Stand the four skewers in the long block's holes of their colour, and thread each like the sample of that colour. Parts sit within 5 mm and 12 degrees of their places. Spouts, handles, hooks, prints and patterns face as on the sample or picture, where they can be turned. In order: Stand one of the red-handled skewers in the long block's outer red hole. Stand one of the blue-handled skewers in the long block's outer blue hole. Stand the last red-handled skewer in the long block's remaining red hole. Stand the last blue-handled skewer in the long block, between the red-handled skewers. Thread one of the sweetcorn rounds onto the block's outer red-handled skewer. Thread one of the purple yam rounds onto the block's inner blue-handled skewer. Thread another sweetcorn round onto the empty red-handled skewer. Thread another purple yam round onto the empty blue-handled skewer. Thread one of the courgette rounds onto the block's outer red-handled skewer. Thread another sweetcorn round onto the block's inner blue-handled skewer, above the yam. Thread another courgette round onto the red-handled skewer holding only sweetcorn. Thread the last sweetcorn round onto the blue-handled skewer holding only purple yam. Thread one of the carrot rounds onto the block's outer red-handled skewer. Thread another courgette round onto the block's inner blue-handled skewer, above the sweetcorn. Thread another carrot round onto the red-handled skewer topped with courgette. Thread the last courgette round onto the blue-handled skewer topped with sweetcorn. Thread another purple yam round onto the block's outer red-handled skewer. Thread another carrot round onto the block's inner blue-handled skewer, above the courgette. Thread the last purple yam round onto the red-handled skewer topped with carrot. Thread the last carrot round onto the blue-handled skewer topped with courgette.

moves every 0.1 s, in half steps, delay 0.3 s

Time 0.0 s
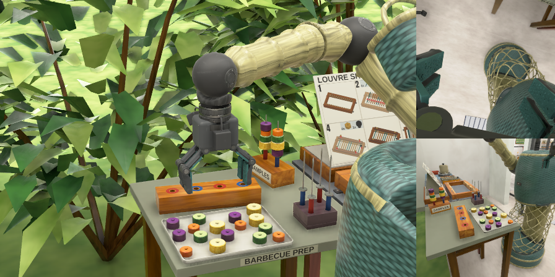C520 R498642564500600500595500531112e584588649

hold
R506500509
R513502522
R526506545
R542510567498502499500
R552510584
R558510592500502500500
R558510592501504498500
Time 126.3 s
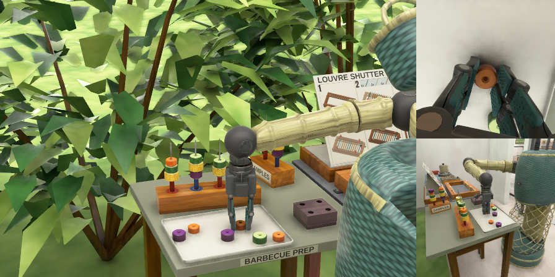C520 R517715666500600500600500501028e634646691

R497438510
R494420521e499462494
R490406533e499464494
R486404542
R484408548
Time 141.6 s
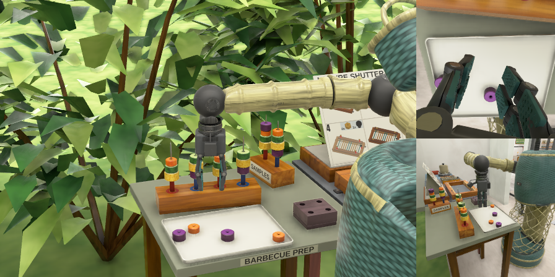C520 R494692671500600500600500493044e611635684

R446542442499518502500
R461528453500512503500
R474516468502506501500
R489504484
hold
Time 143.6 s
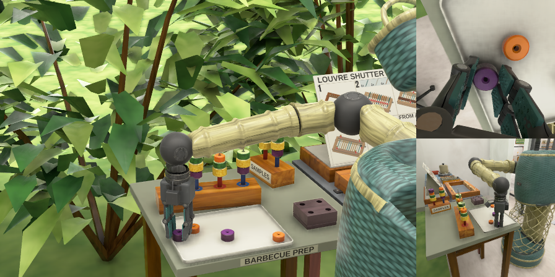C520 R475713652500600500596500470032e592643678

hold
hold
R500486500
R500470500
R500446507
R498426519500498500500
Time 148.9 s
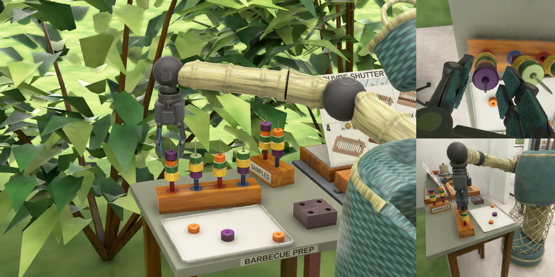C520 R469676702499600500600501494046e585631672

R515492441
R521524433500500500500
R527552435
R527568441
R526578442
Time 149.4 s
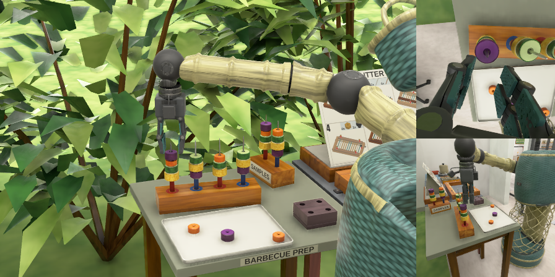C520 R471670692500600500600500494040e588627672

R525580444
R527580448e524546521
R526578449e520544517
R523574453
R521566456
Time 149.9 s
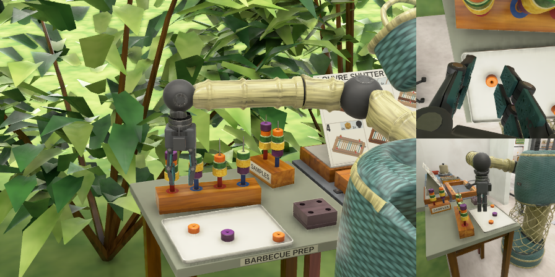C520 R478690674500600501600500494040e599636680

R515548464
R510528477
R506512489
hold
hold
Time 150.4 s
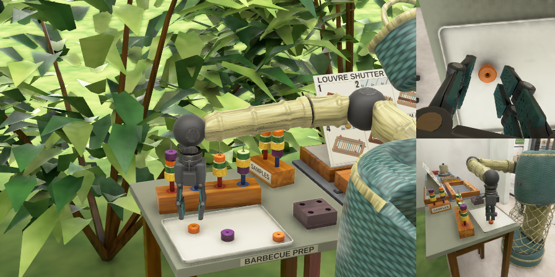C520 R484707663500600501600500494040e602642682

hold
R501512498
R504524498
R503532500
R502530501
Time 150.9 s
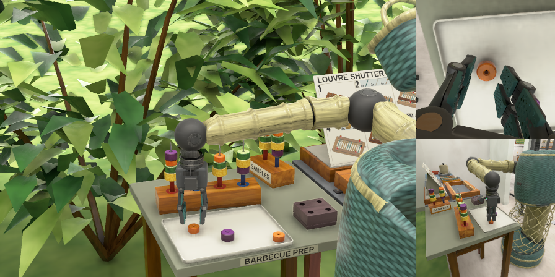C520 R484708662500600500600500494040e603643682

R501520498
hold
hold
R500498500500500500485
hold
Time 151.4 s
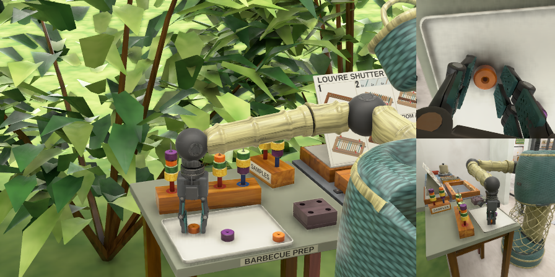C520 R485715662500600500600500494040e603646683

hold
hold
hold
R500500500500500500496
hold
hold
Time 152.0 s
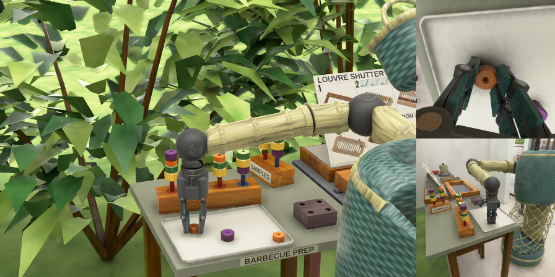C520 R485714662500600500600500494027e603646683

R500484500500500500492
R499466502
R500440510
R500420520
R500408533
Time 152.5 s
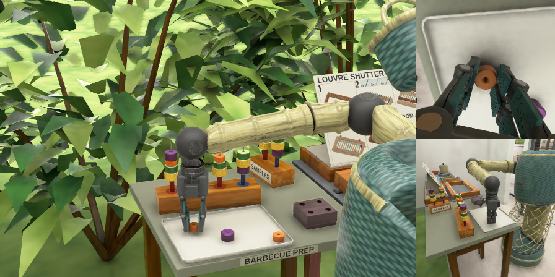C520 R485711662500600500600500494027e603644683

R501406541
R503406550
R503410552e506466495
R503414560
R501420566
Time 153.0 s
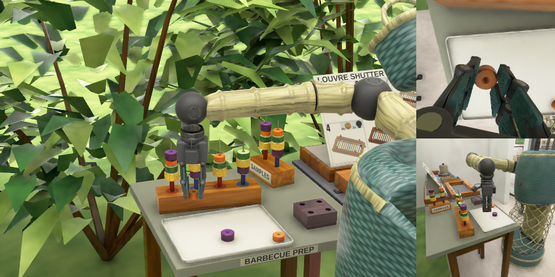C520 R485687672500600500600500494027e605632681

R502426574
R502434577
R503450582
R503466582
R503486565
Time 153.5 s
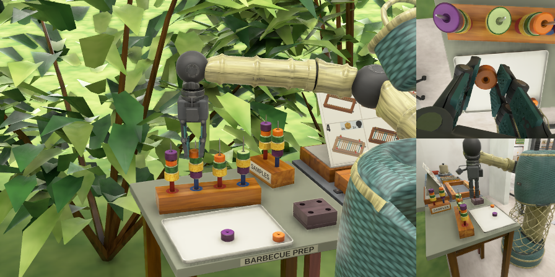C520 R486665690500600499600500494027e605624679

R502500544
R500504520
R499502504
hold
hold
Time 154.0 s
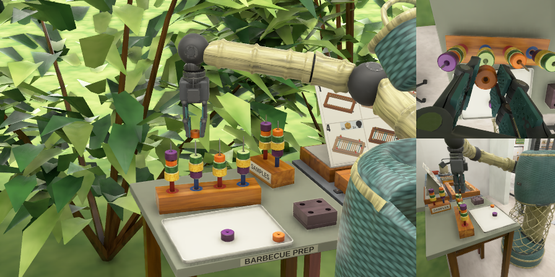C520 R487661706500600500600500494027e602623678

R500508500
R500516500
R500520500
R500524500
R501534498
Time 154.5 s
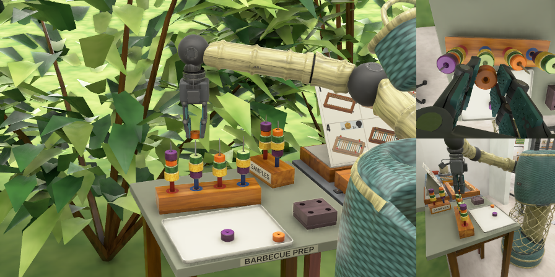C520 R487663706500600500600500494027e602624678

R501546498
R499560502
R498560503
R500550500
R501536498
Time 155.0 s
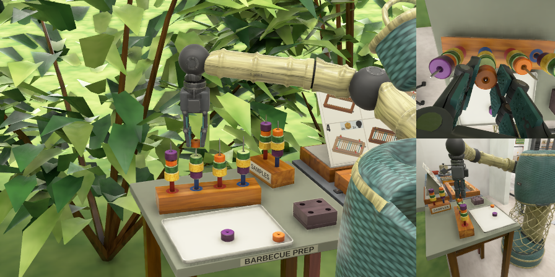C520 R487670705500600501600500494027e603626679

R500524500
R499522502
hold
hold
R499512502
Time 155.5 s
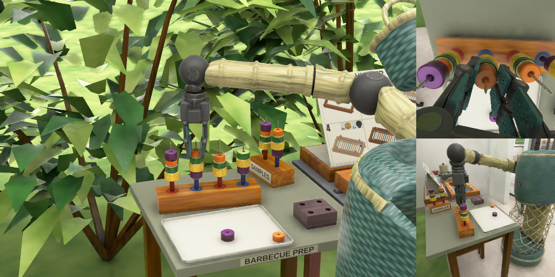C520 R487676705500600500600500494027e604630681

R499504502498498499515
R499502502
R500500500500500500500
R501496498
hold
hold
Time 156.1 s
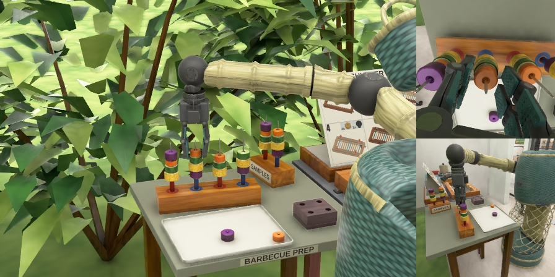C520 R486677706500600500600500495042e604630680

hold
hold
R500488493
R500474483
R504458465
R509450449500500500503
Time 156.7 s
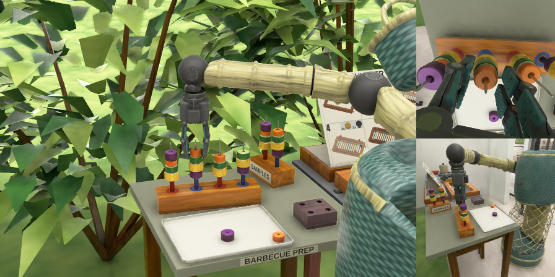C520 R487676705500600500600500494042e604630680

R518468430500500500503
R524498418500500500503e534498511
R530528417
R531548423
R531562426
